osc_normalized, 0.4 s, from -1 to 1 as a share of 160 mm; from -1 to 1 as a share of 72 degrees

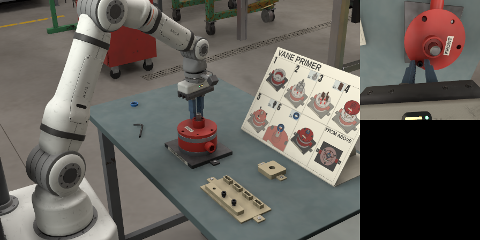R 552 168 953, 0 0 -100, -98 -22 0, 19. Camera -119 -1048 1632, 40 80 -45, 88 -47 -4

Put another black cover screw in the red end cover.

[0.002, 0.000, 0.032, -0.001, 0.000, 0.011, 0.66]
